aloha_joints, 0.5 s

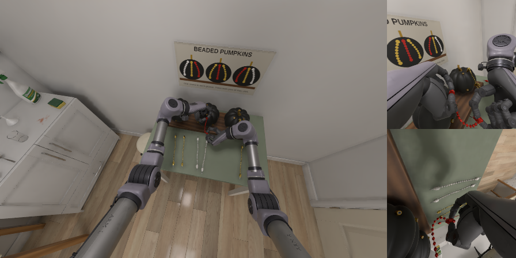R joints 26 7 70 -122 91 -27, 578 -70 942, 59 77 -24, -64 27 -72, 1, tips 14 35 108, 22 56 109, 5 45 63, -12 43 56, -28 40 51. L joints 46 -8 45 -127 71 133, 631 -75 1007, -17 -52 -84, -63 71 -31, 1, tips 15 -35 108, 22 -56 110, 5 -45 63, -12 -43 56, -28 -40 51. Torso joints 575. Base. Head 0 60. Camera 227 0 1592, 50 0 -87, 0 -100 0
[0.801, -0.144, 0.786, -2.218, 1.243, 2.322, 0.01, 0.015, -0.035, 0.108, 0.022, -0.056, 0.110, 0.005, -0.045, 0.063, -0.012, -0.043, 0.056, -0.028, -0.040, 0.051, 0.452, 0.116, 1.216, -2.138, 1.580, -0.465, 0.01, 0.014, 0.035, 0.108, 0.022, 0.056, 0.109, 0.005, 0.045, 0.063, -0.012, 0.043, 0.056, -0.028, 0.040, 0.051, 0.575, 0.000, 0.000, 0.000, 0.002, 1.046]

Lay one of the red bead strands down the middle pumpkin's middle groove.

[0.720, -0.150, 0.819, -2.107, 1.024, 2.386, 0.00, 0.017, -0.041, 0.105, 0.022, -0.049, 0.105, 0.005, -0.045, 0.062, -0.012, -0.043, 0.056, -0.027, -0.040, 0.050, 0.386, 0.080, 1.031, -1.833, 1.295, -0.668, 0.00, 0.018, 0.049, 0.101, 0.021, 0.043, 0.102, 0.005, 0.045, 0.063, -0.012, 0.043, 0.056, -0.027, 0.040, 0.051, 0.575, 0.000, 0.000, 0.000, 0.001, 1.046]
